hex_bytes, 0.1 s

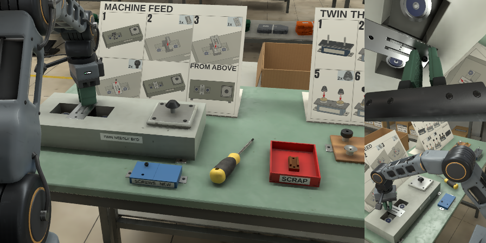R -250 442 947, 0 100 0, -43 0 90, 14. Base. Camera 516, -1 48 88, 100 1 0

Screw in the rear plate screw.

8008008007FF804A4DFFF800800800
